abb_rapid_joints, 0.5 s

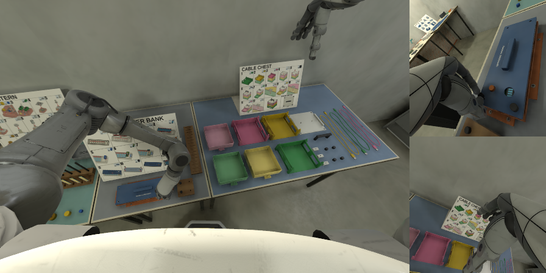R joints 69 72 -35 99 -107 89 -142, 629 -294 554, 0 0 -100, 100 0 0, 104, tips 9 -10 133, 25 112 135, 6 113 135, -11 113 131. L joints 65 32 -114 92 -85 72 38, 322 178 35, -2 1 -100, 84 -55 -2, 0, tips 18 -40 122, 20 -61 121, 7 -47 73, -11 -44 65. Torso joints 876. Base. Camera 125 -1 783, 57 1 -82, 1 -100 0
T_ROB_R: MoveAbsJ [69.0,71.9,-35.1,99.1,-107.2,89.0,-141.6], vmax, fine, tool0;
T_ROB_R: g_MoveTo 103.7;
T_ROB_R: Set_thumb [8.8,-10.0,133.1];
T_ROB_R: Set_index [24.9,112.3,134.9];
T_ROB_R: Set_middle [6.5,112.7,135.3];
T_ROB_R: Set_ring [-11.4,113.1,131.3];
T_ROB_L: MoveAbsJ [65.3,32.2,-114.3,91.5,-85.0,72.3,37.7], vmax, fine, tool0;
T_ROB_L: g_MoveTo 0.0;
T_ROB_L: Set_thumb [17.9,-39.9,122.1];
T_ROB_L: Set_index [19.6,-61.4,121.2];
T_ROB_L: Set_middle [7.1,-47.1,73.0];
T_ROB_L: Set_ring [-10.7,-44.5,64.7];
Set_torso [876.1];
Set_base [0.0,0.0,0.0];

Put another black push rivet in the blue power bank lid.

T_ROB_R: MoveAbsJ [69.0,72.1,-34.9,99.4,-107.1,89.1,-141.5], vmax, fine, tool0;
T_ROB_R: Set_thumb [8.8,-9.9,133.1];
T_ROB_R: Set_middle [6.5,112.7,135.4];
T_ROB_L: MoveAbsJ [65.4,32.5,-114.2,91.9,-85.2,72.2,37.8], vmax, fine, tool0;
T_ROB_L: g_MoveTo 1.5;
T_ROB_L: Set_thumb [17.9,-36.9,121.6];
T_ROB_L: Set_index [19.7,-63.3,120.2];
T_ROB_L: Set_middle [6.4,-47.2,72.9];
T_ROB_L: Set_ring [-10.7,-44.5,64.8];
Set_base [0.0,0.1,0.0];
